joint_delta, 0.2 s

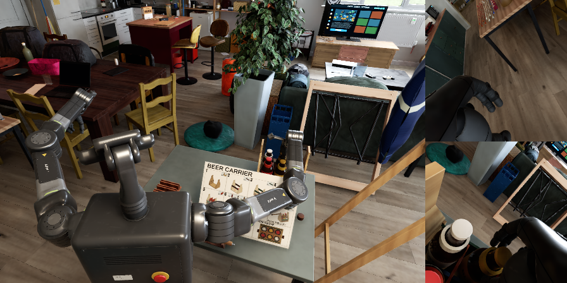R joints 64 60 -42 54 64 -65 3, 569 -603 160, -1 3 -100, 96 -30 -2, 46, tips 15 16 125, 24 77 126, 6 77 125, -10 43 57, -22 41 51. L joints 108 32 -102 43 64 -96 84, 629 447 304, 0 1 -100, -20 -98 -1, 37, tips 15 -21 125, 24 -73 125, 6 -72 125, -10 -40 66, -21 -39 59. Torso joints 315. Base. Camera -433 -181 993, 81 -4 -59, -4 -100 1

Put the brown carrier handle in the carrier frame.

R500500500500500500500504t500498500i500502500m500502500r500499504l501499504 L500500500500500500500501t500500500i500500500r500500499l500500499 B500500500
